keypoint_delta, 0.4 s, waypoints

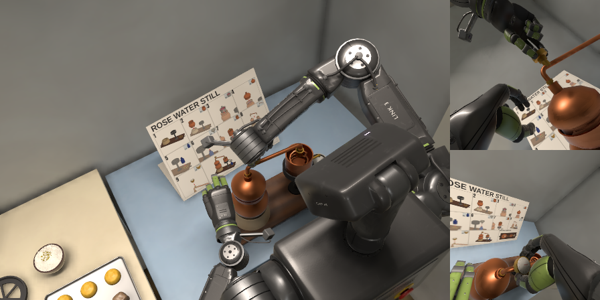R -6 948 661, 1 100 1, 19 -1 98, 31, tips 15 23 124, 24 69 125, 7 70 125, -10 44 56, -22 42 51. L -108 1043 624, -23 57 79, 12 82 -56, 32, tips 15 -24 125, 23 -70 125, 6 -70 125, -10 -40 66, -21 -39 59. Base. Camera 1274, -7 81 59, 100 9 0

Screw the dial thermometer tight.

R500500500498500495499500504t500498500i500502500m500502500r500500500l500500500 L500500500500504498499497503t500501499i500500500r500500499l500500500 B500500500
